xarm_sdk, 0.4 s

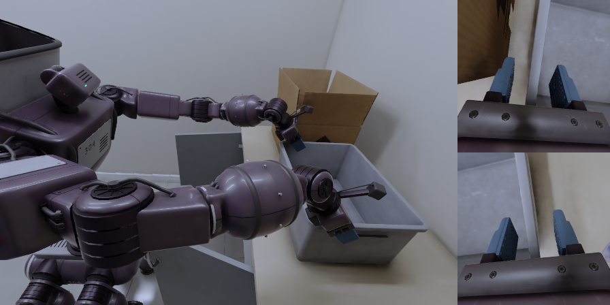R 921 -272 1080, 65 0 -76, 0 -100 0, 50. L 920 119 1076, 65 1 -76, 0 -100 -2, 50. Camera 633 -596 1494, 2 83 -55, 100 1 4
right.set_servo_cartesian([921.2, -272.2, 1080.3, -179.7, -40.8, -0.4])
right.set_gripper_position(456)
left.set_servo_cartesian([920.2, 119.0, 1076.0, -178.6, -40.3, -1.0])
left.set_gripper_position(449)

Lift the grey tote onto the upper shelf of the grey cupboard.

right.set_servo_cartesian([921.2, -271.9, 1078.7, -179.7, -40.8, -0.4])
right.set_gripper_position(95)
left.set_servo_cartesian([920.7, 119.4, 1074.4, -178.6, -40.3, -1.0])
left.set_gripper_position(88)
